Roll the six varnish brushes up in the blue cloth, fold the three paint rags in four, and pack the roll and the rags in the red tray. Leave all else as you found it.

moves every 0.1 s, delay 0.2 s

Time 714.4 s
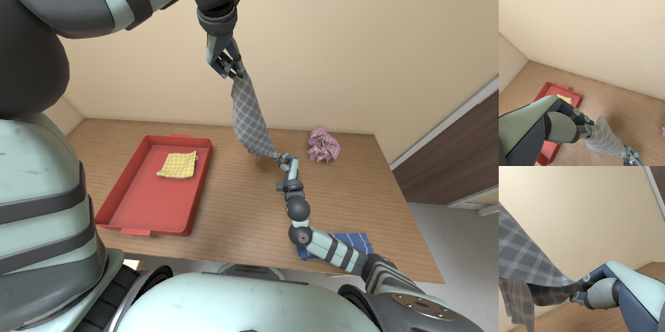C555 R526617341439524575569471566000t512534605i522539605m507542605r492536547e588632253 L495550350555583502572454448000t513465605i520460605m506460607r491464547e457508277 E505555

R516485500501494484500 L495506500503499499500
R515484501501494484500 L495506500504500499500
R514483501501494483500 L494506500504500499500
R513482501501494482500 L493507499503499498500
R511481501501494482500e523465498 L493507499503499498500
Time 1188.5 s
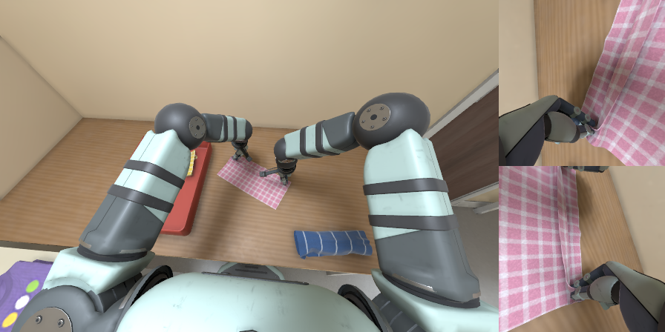C555 R537651333521590462507538592000t513538605i522544606m504540605r492536547e554542298 L484651367447584489448457426000t513465605i522460605m506461606r492464547e467553308 E505555

hold
R501499500497501502500 L500499500498499500500
R501499500493502504500 L499499500496498499500
R501500500491503505500 L499500499494497499500
R500500500491504505500 L499500500493497499500
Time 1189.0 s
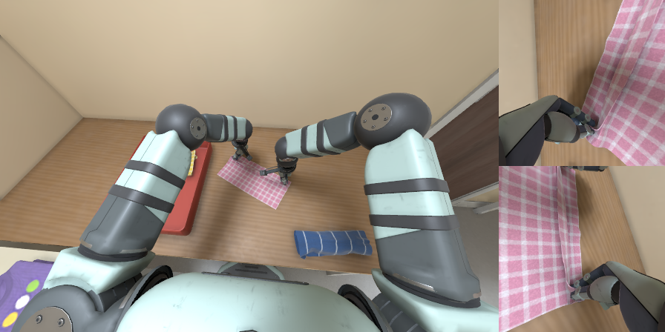C555 R538651333519589458508541591000t513538605i521544606m504540605r492536547e554542298 L484651367447584487449456426000t513465605i523460605m506461606r492464547e468554308 E505555

R501499500491504505500 L499499500492497499500
R501499501490503506500t502524490 L499499500492496498500
R501499501490503506500 L499499500492496498500
R500499500490504506500 L498499500492496499500
R500500500489504506500 L498499500492496499500
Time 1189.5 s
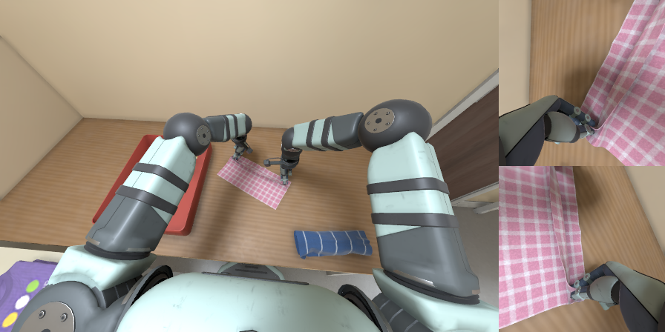C555 R538651333507581442508558581000t513538605i522544606m504540605r492536547e558546299 L484651367451582471452447430000t513465605i522460605m506461606r492464547e469559309 E505555

R501500500489504506500 L499499499492496498500
R501499500490504505500 L499500499493496498500
R501499500491503505500 L499499499493496499500
R501500499492503505500 L499499499494497499500
R501500500493503504500 L499499498495498499500
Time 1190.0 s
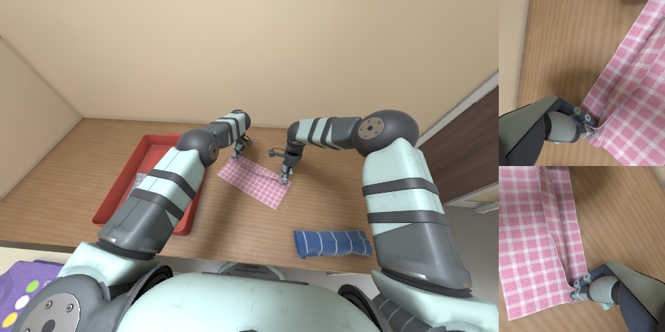C555 R537650334494568427507573568000t514538605i522544606m504540605r492536547e560552301 L484651367456578456456438435000t513465605i522460605m506461606r492464547e471570309 E505555

R500500499 Le499521498
L498499496499499500500
R500499498500500500500
L498498496500500500500
R500500499
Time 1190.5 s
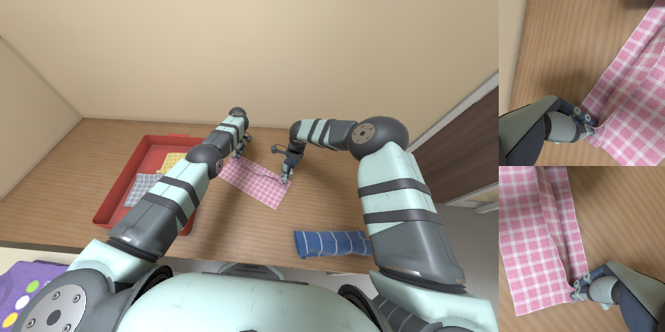C555 R537650334488562422505579561000t514538605i522544606m504540605r492536547e560556302 L484651367458575450457435438000t513465605i522460605m506461606r492464547e472581308 E505555

hold
L499499497
hold
hold
hold
